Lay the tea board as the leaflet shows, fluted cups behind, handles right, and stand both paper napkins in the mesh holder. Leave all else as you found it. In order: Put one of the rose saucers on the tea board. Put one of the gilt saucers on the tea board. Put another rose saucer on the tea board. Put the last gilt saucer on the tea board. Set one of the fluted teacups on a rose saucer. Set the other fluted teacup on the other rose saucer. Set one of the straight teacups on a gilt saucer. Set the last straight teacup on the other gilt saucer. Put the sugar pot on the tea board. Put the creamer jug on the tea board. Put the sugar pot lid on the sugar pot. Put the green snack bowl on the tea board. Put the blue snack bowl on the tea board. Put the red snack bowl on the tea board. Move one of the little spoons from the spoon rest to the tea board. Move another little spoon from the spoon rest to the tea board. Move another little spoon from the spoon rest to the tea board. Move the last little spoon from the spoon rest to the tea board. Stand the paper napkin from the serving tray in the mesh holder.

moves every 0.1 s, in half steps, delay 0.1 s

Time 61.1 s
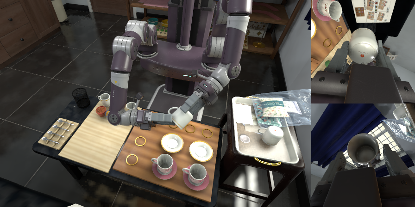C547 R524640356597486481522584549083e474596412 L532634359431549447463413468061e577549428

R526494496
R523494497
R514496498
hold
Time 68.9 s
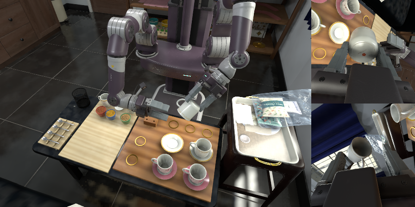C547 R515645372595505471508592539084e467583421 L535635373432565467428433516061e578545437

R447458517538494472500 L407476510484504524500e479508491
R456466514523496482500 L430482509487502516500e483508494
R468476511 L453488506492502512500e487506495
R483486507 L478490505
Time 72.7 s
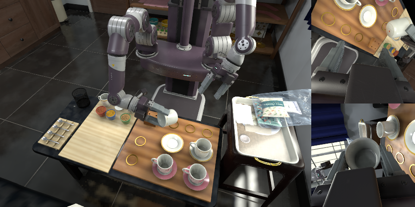C547 R517657370591526467470595494068e471582421 L563640391460589480411456486078e580539450

R512544497445484550500 L615532538529480456500
R510544498448480552500 L610534537526480457500
R510544498449476551500 L602534534520484464500
R510542498449474551500 L588534531515488472500e512512476
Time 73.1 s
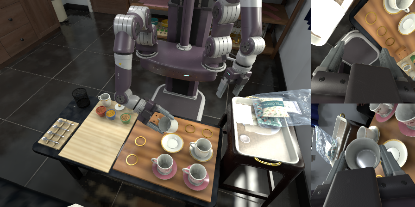C547 R519667369582545465443568454068e476580422 L586647398489599494406488468078e581539448

R511540500452472552500 L571530525510492481500
R511540500455468553500 L551524518
R514542497459466549500 L528514510
R520550496467470541500 L511506506
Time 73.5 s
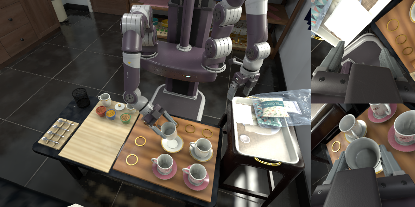C547 R522678368568564464441518421068e484580423 L600654402499600499407499463078e585541442

R523548497477478529500
R523538497489488515500 L501498502
R517522500496496506500
hold
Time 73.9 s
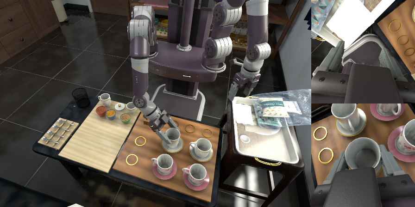C547 R527686367562570464449501414068e489585421 L600654402500600499407500463078e585541442

R503498501
hold
hold
R498508505
R497518508501500497500
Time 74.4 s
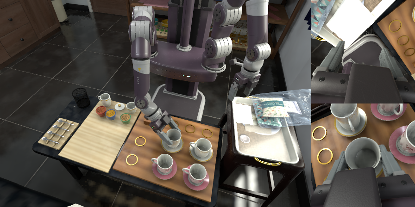C547 R527687367562570464449501414068e490585421 L600654402500600499407500463078e585541442

R498518505
R499514503
hold
R501500502500500500514
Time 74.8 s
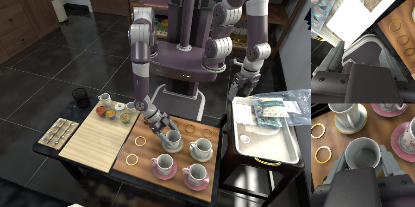C547 R527691368563569464449502414068e489589420 L600654402500600499407500463078e585541442

hold
hold
hold
R497496503
